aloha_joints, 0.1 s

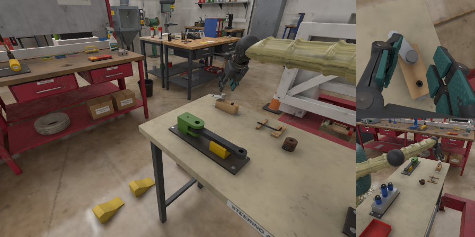R joints 116 10 73 72 103 57 27, 927 184 1014, 44 31 -84, 58 -81 1, 47. Torso joints 454. Camera 129 40 1323, 75 38 -54, 46 -89 0
[2.018, 0.174, 1.278, 1.262, 1.801, 1.001, 0.468, 0.42, 0.454]

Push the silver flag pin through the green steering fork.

[2.005, 0.164, 1.267, 1.257, 1.789, 0.988, 0.483, 0.42, 0.454]
